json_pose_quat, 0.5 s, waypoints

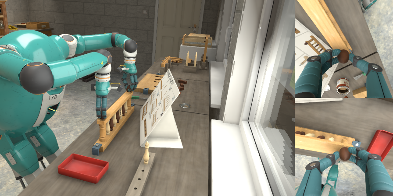R 433 -128 156, 0 0 -100, 24 -97 0, 18, tips 0 -17 144, 12 18 146, -12 18 146. L 437 250 154, 0 0 -100, -82 57 0, 18, tips 0 19 144, 12 -16 145, -12 -17 145. Base. Camera 806 -1041 594, -19 92 -35, 97 22 6
{"right": {"position": [0.433, -0.128, 0.156], "rotation": [0.002, 0.992, 0.122, -0.002], "gripper": 0.018, "thumb": [0.000, -0.017, 0.144], "index": [0.012, 0.018, 0.146], "middle": [-0.012, 0.018, 0.146]}, "left": {"position": [0.437, 0.250, 0.154], "rotation": [0.000, 0.465, -0.885, 0.001], "gripper": 0.018, "thumb": [0.000, 0.019, 0.144], "index": [0.012, -0.016, 0.145], "middle": [-0.012, -0.017, 0.145]}, "base": [0.000, 0.000, 0.000]}

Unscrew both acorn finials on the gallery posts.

{"right": {"position": [0.430, -0.131, 0.159], "rotation": [0.000, 0.782, 0.623, -0.001], "gripper": 0.003, "thumb": [0.000, 0.015, 0.124], "index": [0.012, -0.011, 0.132], "middle": [-0.012, -0.012, 0.132]}, "left": {"position": [0.438, 0.250, 0.156], "rotation": [-0.004, 0.860, -0.510, 0.002], "gripper": 0.003, "thumb": [0.000, -0.018, 0.122], "index": [0.012, 0.010, 0.132], "middle": [-0.012, 0.010, 0.132]}}
